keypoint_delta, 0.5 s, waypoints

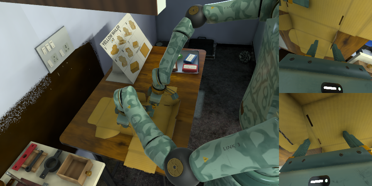R -14 713 627, -21 98 7, -32 0 -95, 109. L -138 642 495, -17 94 29, -31 23 -92, 47. Base. Camera 730, -9 70 71, 99 13 0

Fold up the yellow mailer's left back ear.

R499514500502500505501502496 L504542523515502533515477535
